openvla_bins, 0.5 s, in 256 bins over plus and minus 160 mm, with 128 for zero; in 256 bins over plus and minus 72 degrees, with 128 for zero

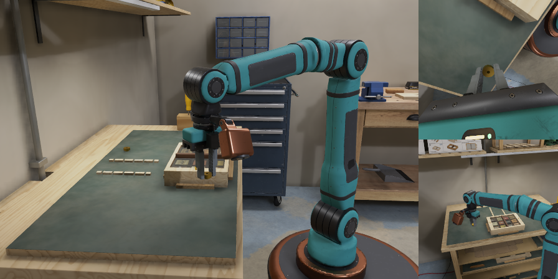R -7 85 913, 1 96 29, 83 -17 53, 25. Base. Camera 466, -1 -96 -29

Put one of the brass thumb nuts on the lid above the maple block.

108 109 209 127 57 106 32 128 128 128
